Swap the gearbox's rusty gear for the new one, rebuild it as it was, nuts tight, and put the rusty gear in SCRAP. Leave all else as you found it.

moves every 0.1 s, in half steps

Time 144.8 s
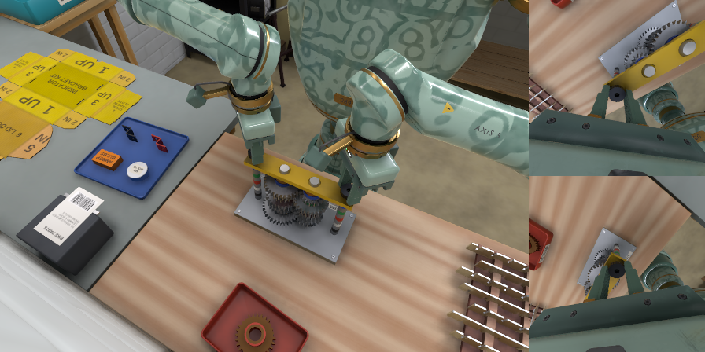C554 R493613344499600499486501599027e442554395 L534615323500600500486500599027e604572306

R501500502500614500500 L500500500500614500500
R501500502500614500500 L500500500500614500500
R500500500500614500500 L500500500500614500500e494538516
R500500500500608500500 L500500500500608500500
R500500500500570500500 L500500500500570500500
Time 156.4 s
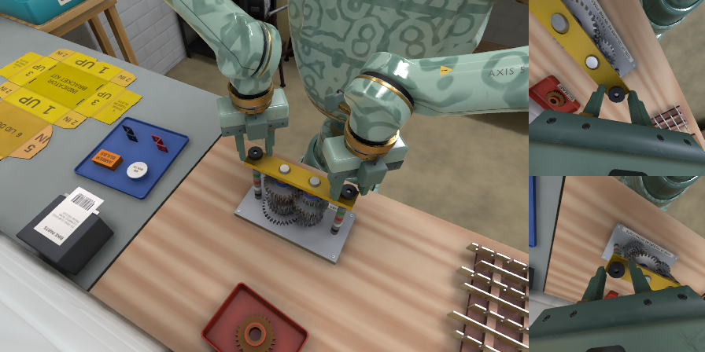C554 R494614344499600498598501520040e447530392 L534615323500600500598500520041e600534306

hold
R499500502500500500460 L500498500500502500460
hold
L501498502500500500500
L501500502
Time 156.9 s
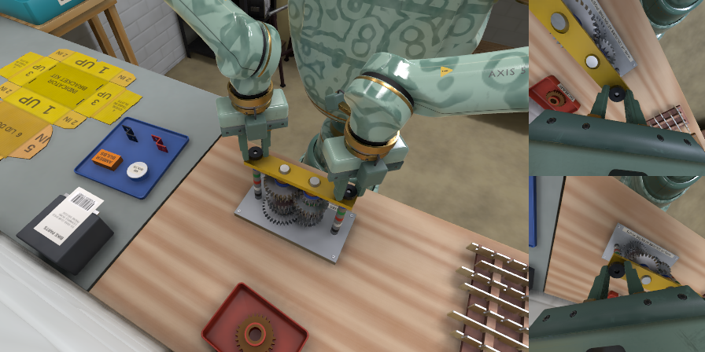C554 R494614344499600498598501520027e447530392 L534615322500600500598500519027e600534306

R501498502500508500500 L501500502500508500500
R501498502500546500500 L501500502500546500500
R502498501500588500500 L501500502500588500500
R500498500500610500500 L502500501500610500500
R500500500500614500500 L502500501500616500500
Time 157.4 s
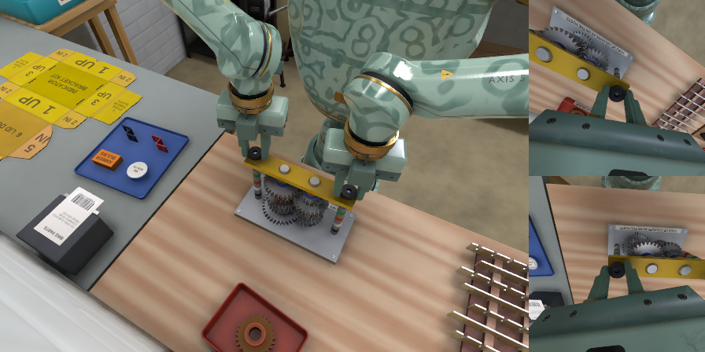C554 R494614344499600498595500468027e447532392 L534615322500600500595500467027e601538305

R500500500498614501500 L502500501500614500500
R500500500498616501500 L502500501500614500500e507540494
R501500502498614501500e494510502 L502500501500614500500
R499500502498614501500 L502500501500614500500
R499500502498616501500 L502500501500616500500
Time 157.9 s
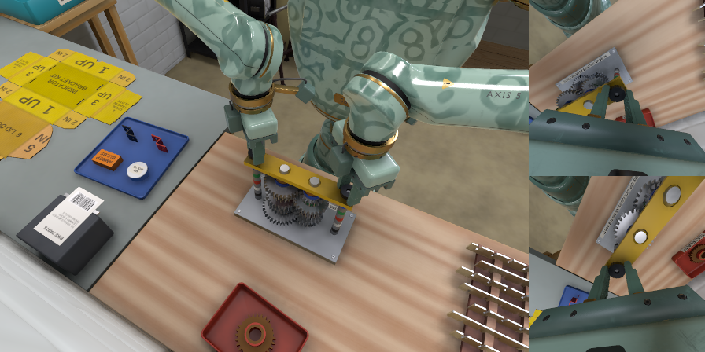C554 R494614344498600498521498402027e445535393 L534615322500600500521500402027e603547304

R499500502498616501500 L502500501500616500500
R499500502498616501500 L502500499500616500500
R499500502499616502500 L504500499500616500500
R499500502499614502500 L504500499500614500500
R499500502499616502500 L504500499500614500500
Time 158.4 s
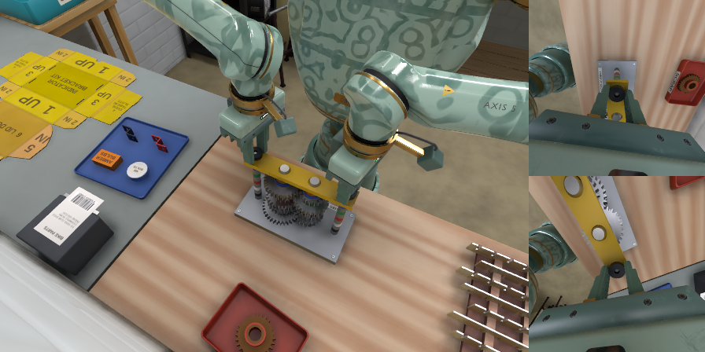C554 R494614344498600499427498432027e444540393 L534615323500600499426500433027e604555303

R499500504499616502500 L502500499500614500500
R499500504499616502500 L502500499500616500500e503540503
R499500504501614502500 L502500499500616500500
R501500504501614502500 L502500499500616500500
R501500504501616502500 L502500499500616500500
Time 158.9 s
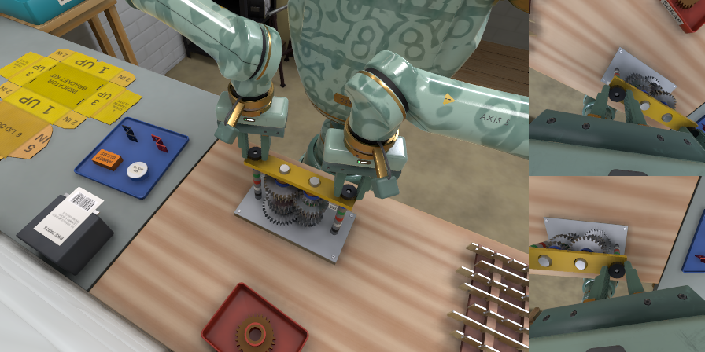C554 R493614344499600499404499528027e443546394 L534615323500600499404500529027e605563304

R501500504501616502500 L502500499500614500500
R501500504501614502500 L502500499500614500500
R501500504501614502500 L502500499500616500500e498538509
R503500503501614502500 L502500499500614500500
R503500503501614502500 L502502499500614500500
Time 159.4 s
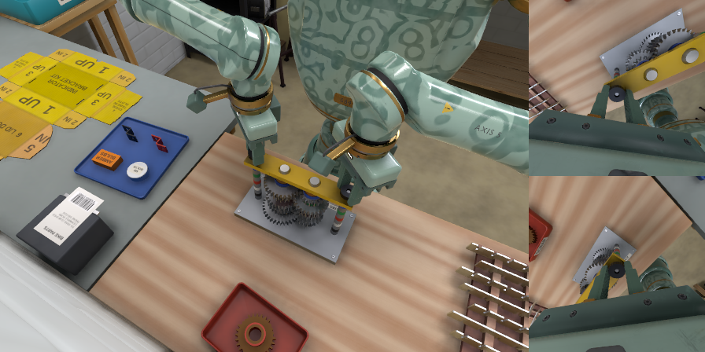C554 R493614344499600499476501597027e442553395 L534615323499600500476500597027e605572306

R503500503500616500500 L502502499500616500500
R503500503500614500500 L502502499500614500500e493536514
R502500501500614500500 L502502499500614500500
R502500501500608500500 L502502499500608500500
R502500501500568500500 L502502499500570500500
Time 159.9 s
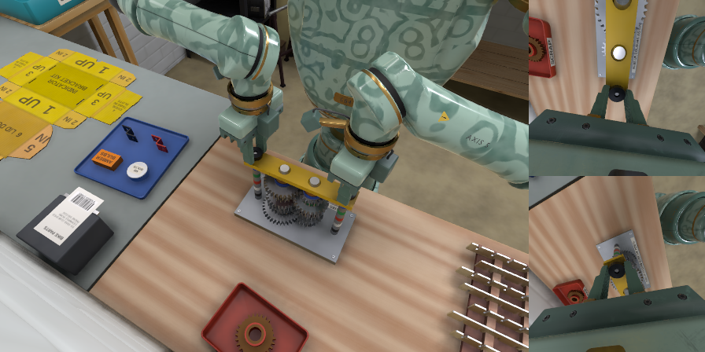C554 R493614344499600499570501571027e442561396 L534615322499600500570500571027e603580309

R502500501500526500500
hold
R502500501500500500500
hold
R502500501500498500513 L502502499500498500513
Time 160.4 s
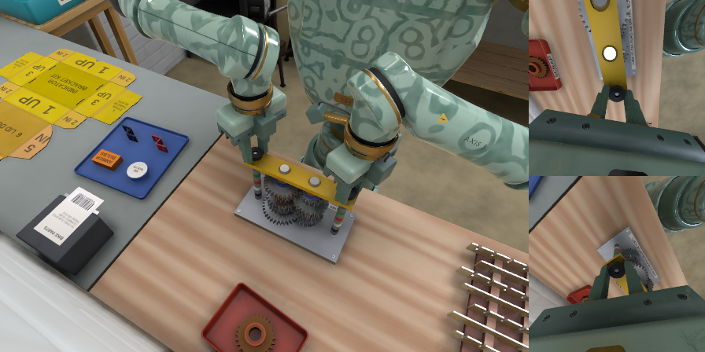C554 R493614344499600499578501562027e442562396 L534615322500600500578500562028e603581309

R502500501500488500500 L502502499500488500500
R502500501500472500500 L501500502500472500500
R500498500500440500500 L501496502500438500500e500484494
R501498502500412500500 L501498502500408500500
R500498500500398500500 L501498502500390500500
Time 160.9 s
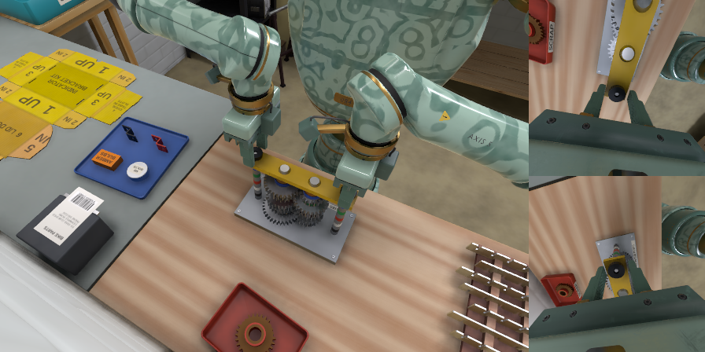C554 R494614344499600499540501592040e442559395 L535616322500600500538500593040e604578308

R500498500500394500500 L500498500500386500500
R501498502502394499500 L500498500500386500500e502470491
R501500502502396499500 L500498500500388500500
R500500500500394500500 L501498502500388500500
R500498500500394500500 L501500502500388500500
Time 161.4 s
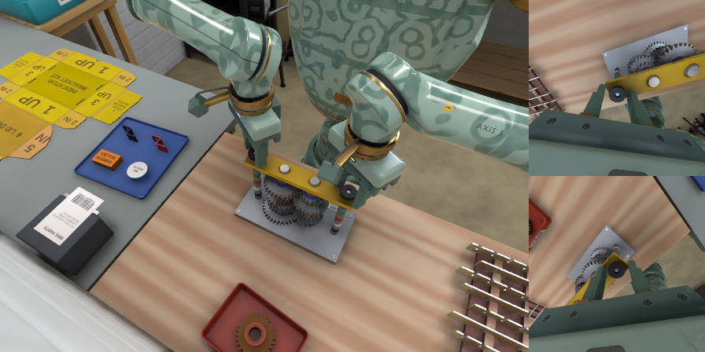C554 R494614344499600499448500586040e442552394 L535615322500600500441500581040e605569306

R501498502500394500500 L501498502500388500500
R501498502500394500500 L500498500500386500500
R500498500500396500500 L500498500500386500500e499474496
R500500500500396500500 L501498502500388500500
R502500499502394499500 L501498502500388500500
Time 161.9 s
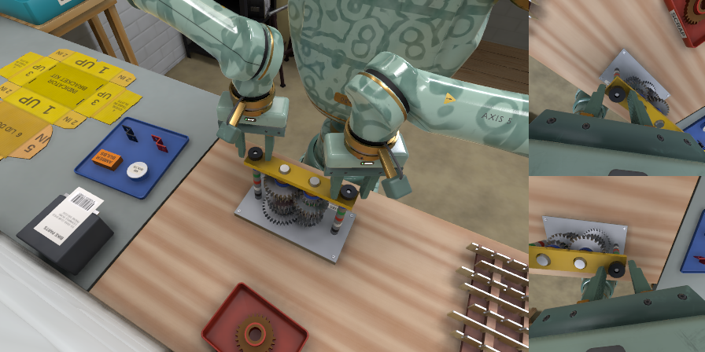C554 R493614344498600499400498508040e443545393 L534615322500600500400500492040e605561304

R500498500500394500500 L502500501500388500500
R500498500500394500500 L500500500500386500500
R500498500500396500500 L501498502500388500500
R501500502502394499500 L501498502500388500500
R500498500500394500500 L500498500500388500500
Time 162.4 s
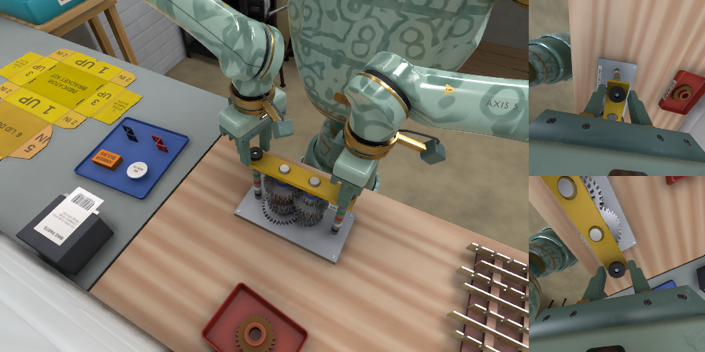C554 R493614344497600498436497423040e444540393 L535615322500600499454499411040e604553303

R502498499500396500500 L500498500500386500500
R502498499500396500500 L500498500500386500500
R501500502502396499500 L501498502500388500500e496476501
R501500502500402500500 L501498502502388499500
R500500500500436500500 L501500502502388499500
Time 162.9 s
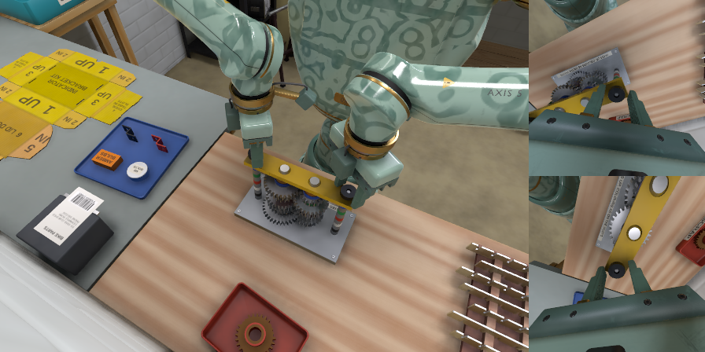C554 R494614344498600497521497402040e445536393 L534615322500600500552500415040e603545304

R500498500500474500500 L500498500500388500500
L501498502500388500500
L501498502500386500500
L501498502500386500500
L500498500500394500500
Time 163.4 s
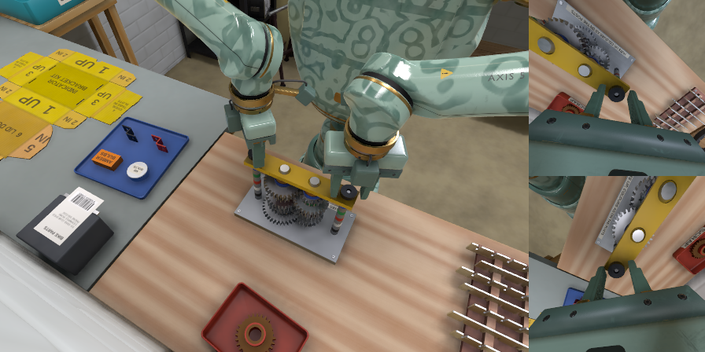C554 R494614344498600497526498403040e445535393 L534615323500600500600500499040e601536305

L500498500500432500500
hold
hold
hold
R501500502500500500460 L501500502500500500460
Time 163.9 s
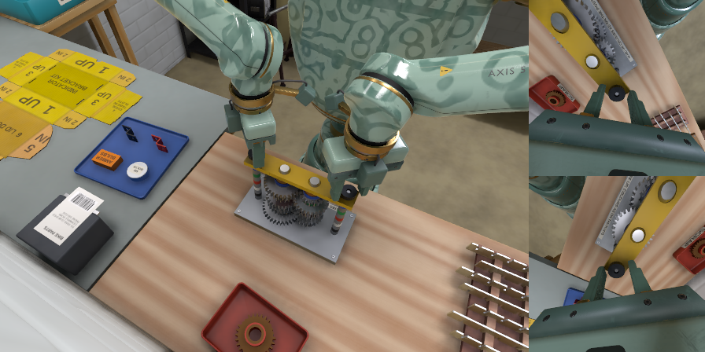C554 R494614344498600497525498403039e445535393 L534615322500600500598500519040e600534306

hold
hold
hold
R500500500500524500500 L501500502500524500500
R500500500500564500500 L501500502500568500500
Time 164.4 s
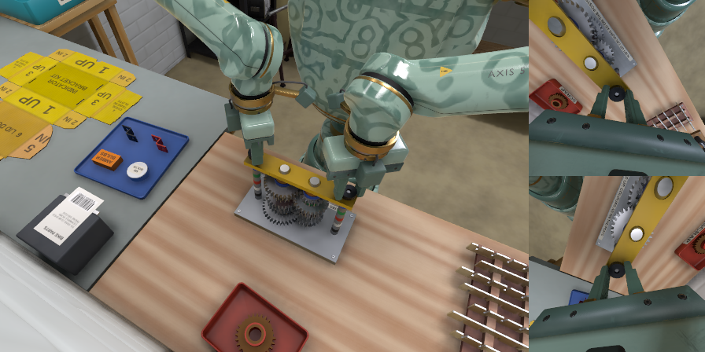C554 R494614344498600498514498401027e445536393 L534615322500600500600500507027e600534306

R500500500500596500500 L502500501500600500500
R500500500498606501500 L502500501500610500500
R500500500498608501500 L502500501500610500500
R500500500498608501500 L502500501500612500500
R500500500498608501500 L502500501500612500500e509538496
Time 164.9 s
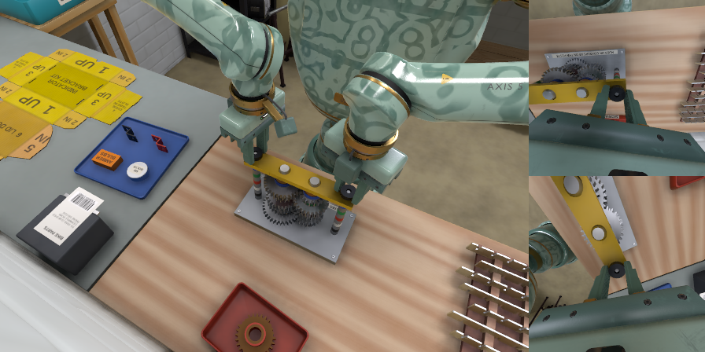C554 R494614344498600499427497432027e444540393 L534615322500600500562500421027e602542304

R501500502498608501500 L502500501500612500500
R501500502499608502500 L502500501500612500500
R501500502499608502500 L502500499500612500500
R501500502499610502500 L502500499500612500500
R501500502501608502500 L502500499500610500500
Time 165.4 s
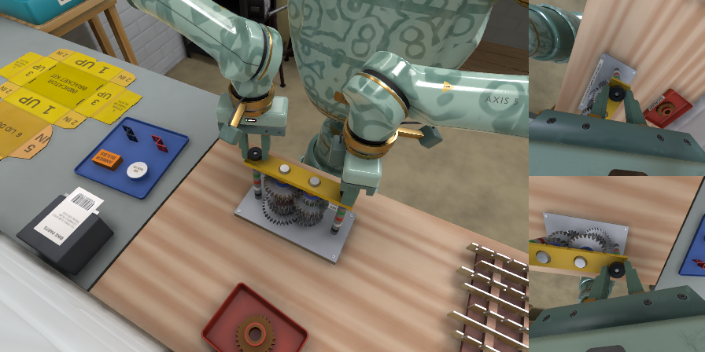C554 R493614344498600499403499523027e443545393 L534615323500600499467499406027e603550304

R502500501501608502500 L502500499502612499500
R502500501501608502500 L502500499502612499500
R502500501501608502500 L502500499502610499500e504538501
R502500501500608500500 L502500499502610499500
R502500501500608500500 L502500499502612499500
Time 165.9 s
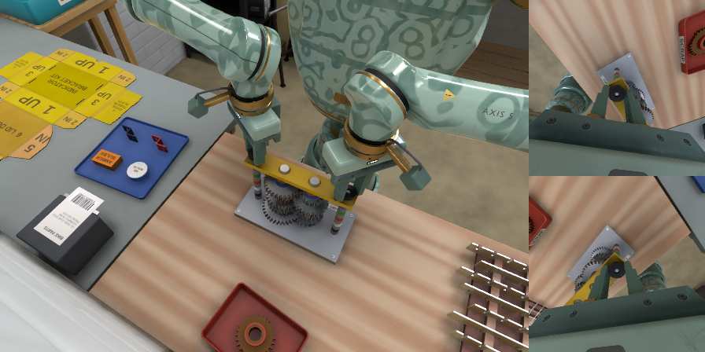C554 R493614344499600499464500593027e442552394 L534615323500600499403500477027e605559304

R502500501500608500500 L502500499500610500500
R502500501500608500500 L502500499500610500500
R502500501500606500500 L502500499500610500500
R502500499500608500500 L502500499500612500500
R502500499500608500500 L502500499500610500500e498536507
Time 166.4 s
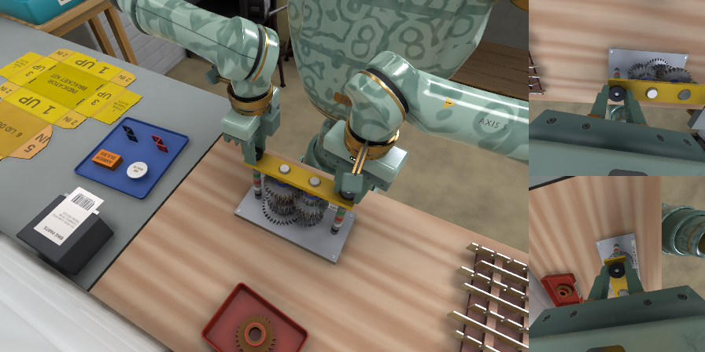C554 R493614344500600499557501582027e442559395 L534615323500600500428500570027e605566305

R502500499498586501500 L502500499500612500500
R502500499498542501500 L502500499500610500500
L502500499500606500500
L502500499500600500500
L502502499500594500500
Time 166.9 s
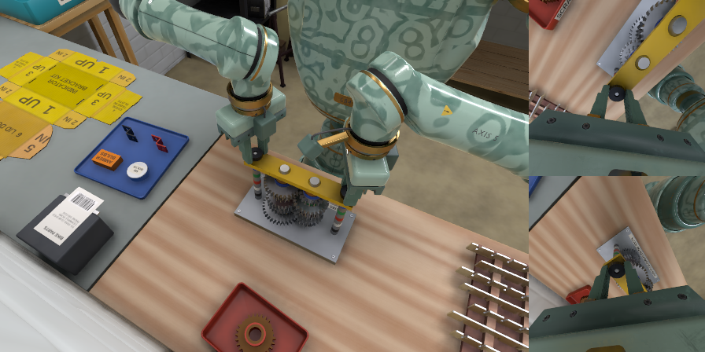C554 R493614344500600499578501563027e442563396 L534615323500600500512500599027e604574307

L502502499500586500500e494530510
L502502499500580500500
L500502500500572500500
L500502500500566500500
L501502502500560500500
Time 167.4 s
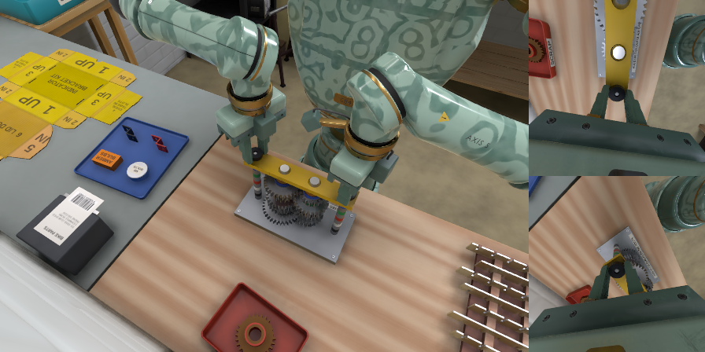C554 R493614344500600499578501563027e442563396 L534615322500600500568500573027e603579309

L502500501500544500500
L501500502500524500500
hold
L501500502
hold
R502500499500500500514 L501500502500506500534
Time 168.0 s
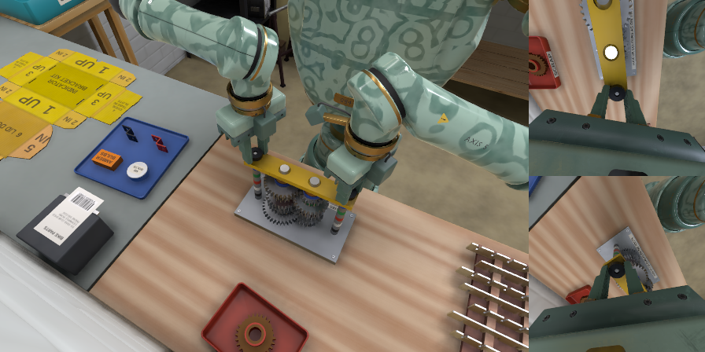C554 R493614344500600499578501563027e442563396 L535615322500600500577500564027e603581309

hold
hold
hold
hold
hold
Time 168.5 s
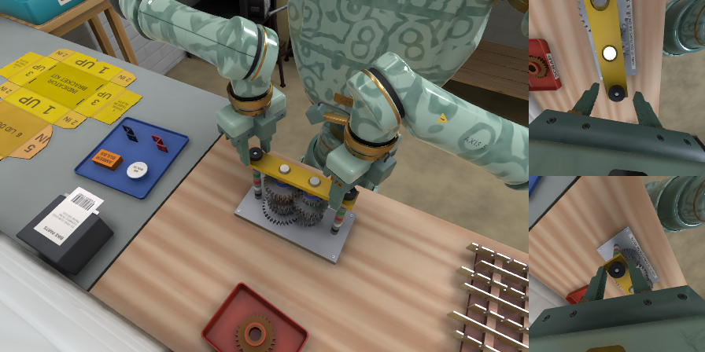C554 R494614344500600499578501563041e442563396 L534615322500600500578500562061e603581309

hold
hold
R501498502498494501500 L501494502
R501498502500484500500 L501482502
R500498500500460500500 L504462501
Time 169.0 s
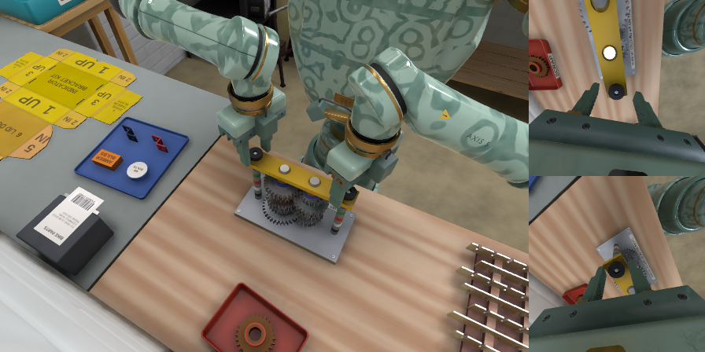C554 R494614344500600499572501569041e442562396 L535613323500600500578500562061e603579309

R500500500500428500500e499472496 L508440500
R501500502500404500500 L526436504
R501498502500398500500 L553446507
R502498501500396500500 L577462509e566468491
R502498501501396502500 L585474509e576480499
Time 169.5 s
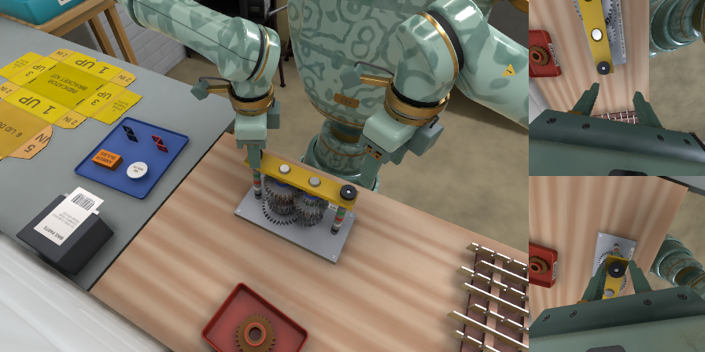C554 R494614344499600499494501600041e442555395 L547600324499600500578501562061e611567305

R500498500501396502500 L574482508e569486503
R498498501500398500500 L551488507
R499500502500396500500 L528494505
R501500502500396500500 L511498503
R500500500502398499500
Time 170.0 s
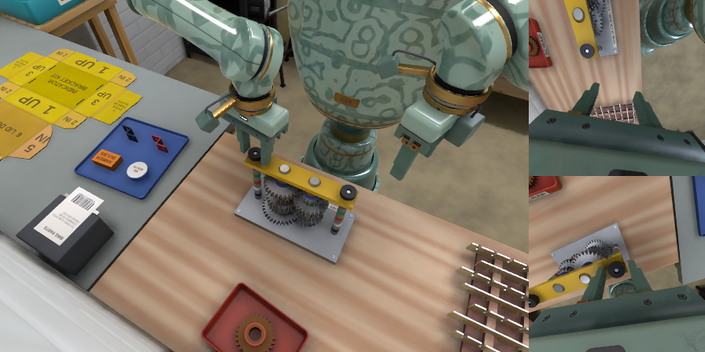C554 R494614344498600499416499555041e443548394 L556598325500600500578500562061e622565305

R500498500502396499500
R500498500500418500500
R501500502500458500500 L500498500
hold
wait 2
R500498500500502500460
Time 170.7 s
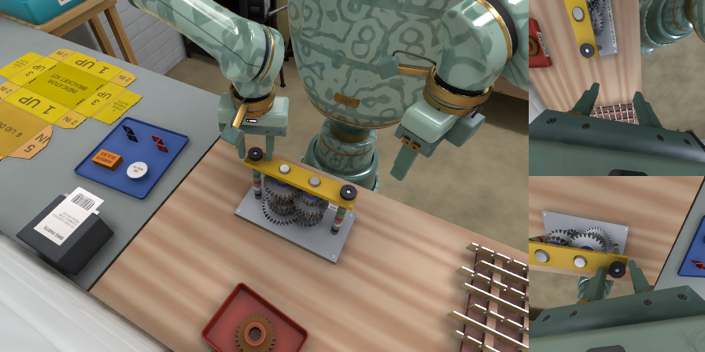C554 R494615344498600499401498511041e443545393 L556598325500600500578500562061e622565305

hold
hold
hold
hold
hold
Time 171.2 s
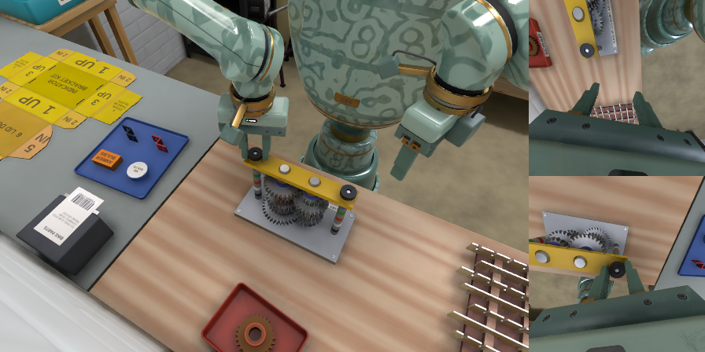C554 R494614344497600499401498512027e443545393 L556598325500600500578500562061e622565305

hold
hold
R501500502500518500500
R501500502500552500500
R501500502498580501500
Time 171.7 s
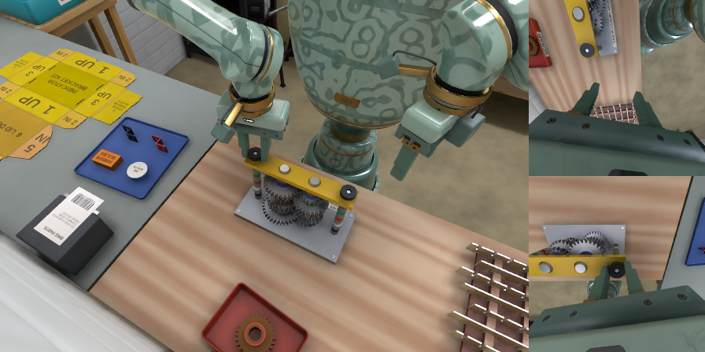C554 R493614344498600500406498535027e443546393 L556598325500600500578500562061e622565305

R501500502498588501500
R501500502498590501500
R502500501500590500500
R502500501500592500500
R500500500500592500500
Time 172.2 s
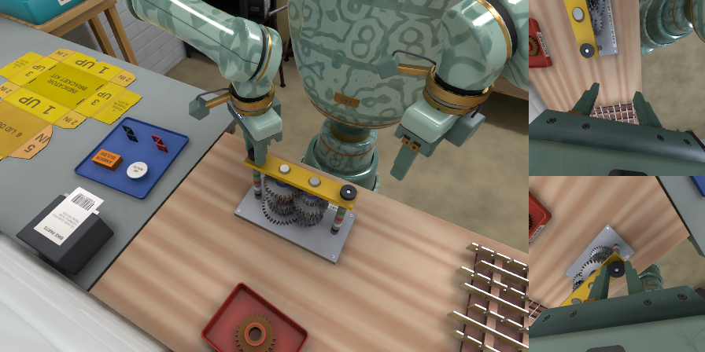C554 R494614344499600500458500591027e442551394 L556598325500600500578500562061e622565305

R500500500500592500500
R500500500500588500500
R500500500500580500500
R501500502501572502500
R501500502501564502500
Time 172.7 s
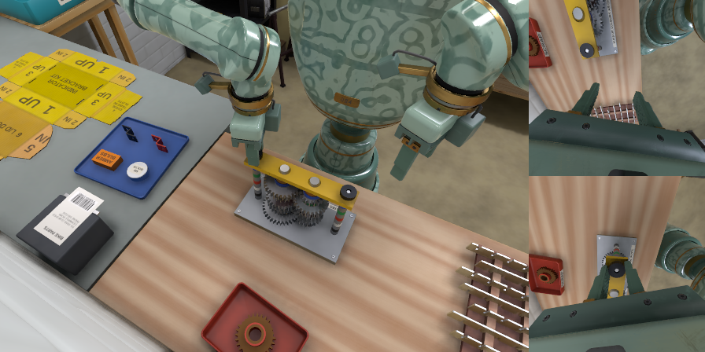C554 R494614344499600499525501597028e442556395 L556598325500600500578500562061e622565305

R501500502500560500500
R501500502500546500500
R499500502500524500500
R501500502
R501500502500504500500
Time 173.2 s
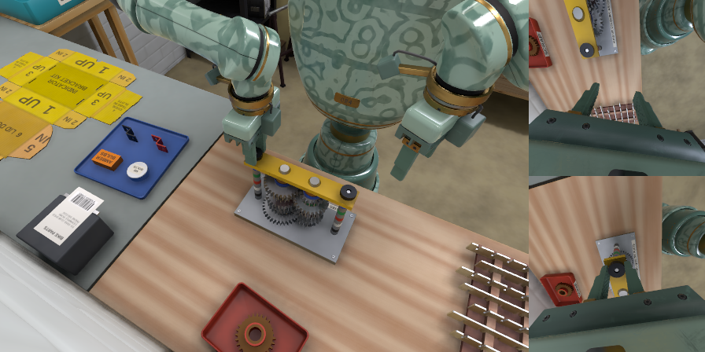C554 R494614344500600499548501588027e442559395 L556598325500600500578500562061e622565305

hold
hold
R501500502500502500534
hold
hold
hold
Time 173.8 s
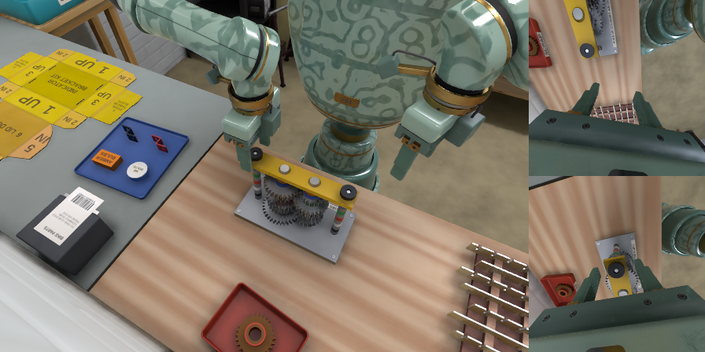C554 R494615344500600499549501587061e442559395 L556598325500600500578500562061e622565305

R500492500
R500482500
R499462504
R498440509
R490436525
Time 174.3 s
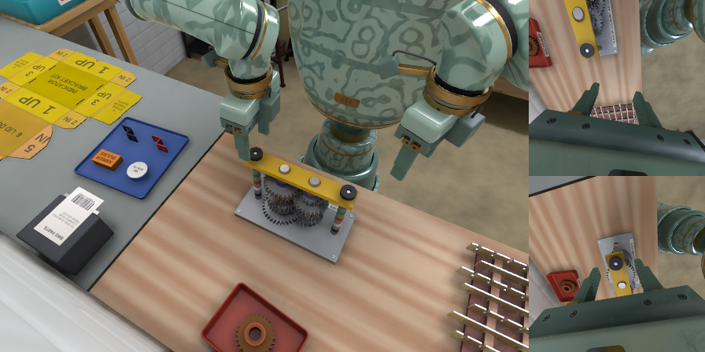C554 R493605345500600498549502587061e441555396 L556598325500600500578500562061e622565305

R478448549
R469462570
R465472579
R470482568
R479490547
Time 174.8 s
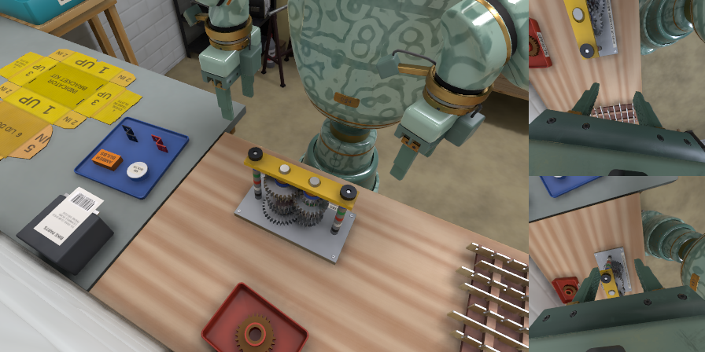C554 R486597362500600498549502587061e433550410 L556598325500600500578500562061e622565305

R489494528
hold
hold
hold
hold
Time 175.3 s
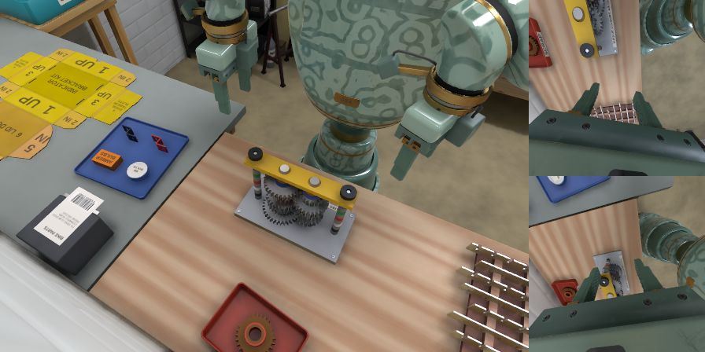C554 R485597364500600499549501587061e432549414 L556598325500600500578500562061e622565305

hold
hold
hold
hold
hold
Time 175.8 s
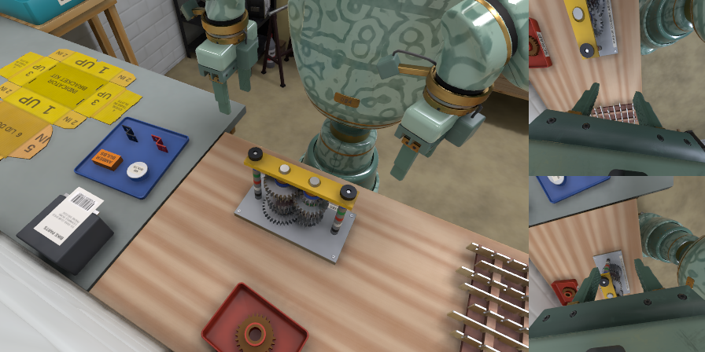C554 R485597364500600499549501587061e432549414 L556598325500600500578500562061e622565305

done
